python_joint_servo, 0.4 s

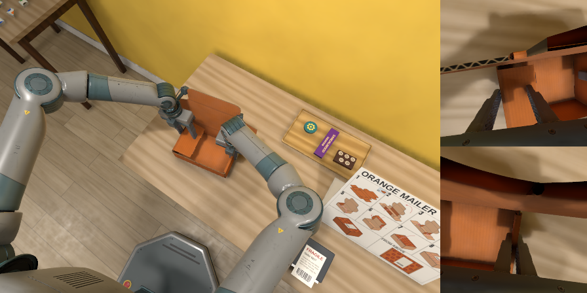R joints 86 21 -109 79 89 -69 59, 676 -114 42, 0 -1 -100, 0 -100 1, 9. L joints 97 21 -124 81 111 -53 51, 678 99 79, -1 -17 -99, 1 -99 17, 57. Torso joints 748. Base. Camera 347 -247 1042, 32 19 -93, 42 -91 -4
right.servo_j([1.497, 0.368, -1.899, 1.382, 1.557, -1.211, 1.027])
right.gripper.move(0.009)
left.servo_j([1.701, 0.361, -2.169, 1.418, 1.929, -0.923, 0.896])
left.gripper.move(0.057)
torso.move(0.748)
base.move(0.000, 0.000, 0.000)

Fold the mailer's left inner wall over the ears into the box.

right.servo_j([1.500, 0.370, -1.896, 1.386, 1.559, -1.211, 1.027])
right.gripper.move(0.000)
left.servo_j([1.669, 0.231, -2.200, 1.340, 1.792, -1.079, 1.029])
left.gripper.move(0.056)
torso.move(0.747)
